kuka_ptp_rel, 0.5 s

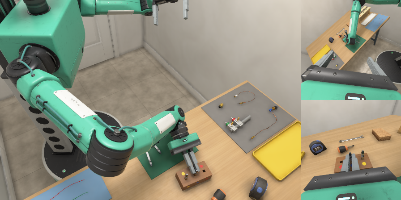R joints 94 44 -126 102 -146 104 134, 629 -437 63, 37 -85 -37, -92 -40 1, 7. L joints 76 23 -38 104 -83 90 -39, 536 2 400, 3 -76 -65, -88 29 -39, 110. Torso joints 574. Camera 483 -775 842, -2 65 -76, 100 2 -1

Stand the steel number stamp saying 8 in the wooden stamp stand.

R: PTP_REL {A1 0.90, A2 0.51, A3 1.81, A4 2.22, A5 2.27, A6 0.73, A7 -0.42}
R: GRIP(24.9)
L: PTP_REL {A1 0.00, A2 0.03, A3 0.03, A4 0.09, A5 0.02, A6 0.00, A7 0.05}
